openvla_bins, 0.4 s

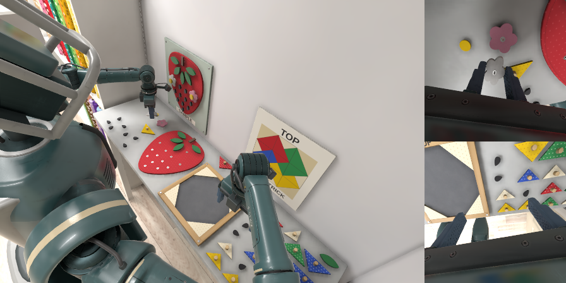R 68 203 623, -9 70 70, 72 54 -45, 110. L -294 -137 1066, -9 71 70, 14 71 -69, 32. Base. Camera 742, 9 -71 -70

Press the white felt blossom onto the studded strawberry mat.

128 128 128 128 128 128 255 169 180 84 124 165 165 54 128 128 128
